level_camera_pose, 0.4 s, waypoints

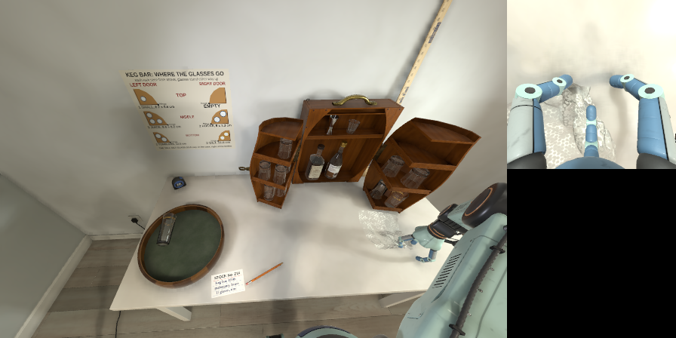R 693 765 311, 0 100 1, -76 1 -65, 62, tips 0 -41 147, 34 20 146, -32 18 146. Base. Head -3 43. Camera 784, 0 68 73, 100 0 0
R673691328500600501424501435062t500500500i500500500m500500500 B500500500 E500500

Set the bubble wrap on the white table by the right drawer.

R673689328500600501424500435074t500496500i505503500m492505501
